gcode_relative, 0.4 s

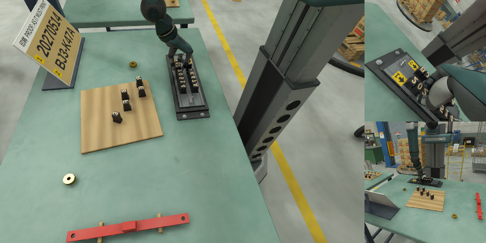R 345 -67 49, 16 6 -98, -98 8 -16, 7, tips 15 32 123, 15 63 125, 7 45 63. Base. Camera 508 550 555, -18 -57 -80, -97 25 4

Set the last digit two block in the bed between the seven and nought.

G91 G1 X-4.5 Y3.2 Z-3.1 A-0.3 B-0.3 C0.5 S0.0
